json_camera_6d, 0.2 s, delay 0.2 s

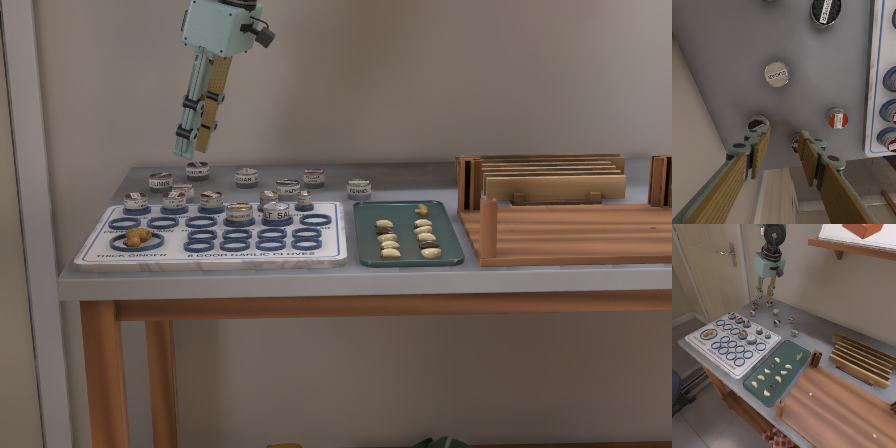R -236 -140 1813, -28 90 35, -29 26 -92, 46. Camera 472, -1 -96 -29
{"arm": {"position": [-0.236, -0.140, 1.813], "rotation": [0.915, 0.356, -0.189, -0.292, 0.264, -0.919], "gripper": 0.046}}

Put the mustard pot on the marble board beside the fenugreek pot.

{"arm": {"position": [-0.237, -0.141, 1.864], "rotation": [0.933, 0.250, -0.257, -0.324, 0.279, -0.904], "gripper": 0.046}}
